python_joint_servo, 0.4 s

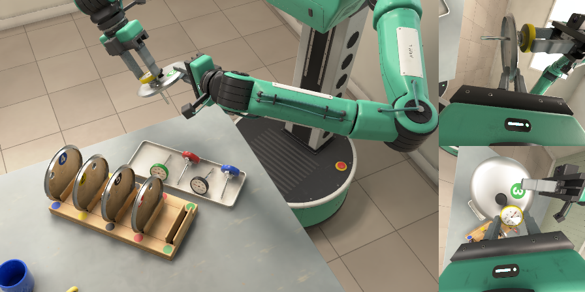R joints 104 25 -101 76 -46 69 29, 658 -15 311, -15 55 -82, -20 80 57, 51. L joints 75 43 -74 100 133 -46 35, 589 25 299, -4 -94 -35, 3 -35 94, 11. Torso joints 649. Camera 1144 724 1095, -45 -45 -77, -72 70 1
right.servo_j([1.816, 0.435, -1.770, 1.333, -0.808, 1.207, 0.513])
right.gripper.move(0.051)
left.servo_j([1.304, 0.754, -1.296, 1.752, 2.314, -0.801, 0.612])
left.gripper.move(0.011)
torso.move(0.649)

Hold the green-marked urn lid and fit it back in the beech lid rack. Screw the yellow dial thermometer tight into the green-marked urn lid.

right.servo_j([1.917, 0.403, -1.943, 1.329, -0.649, 1.142, 1.315])
right.gripper.move(0.049)
left.servo_j([1.303, 0.754, -1.296, 1.754, 2.311, -0.795, 0.613])
left.gripper.move(0.000)
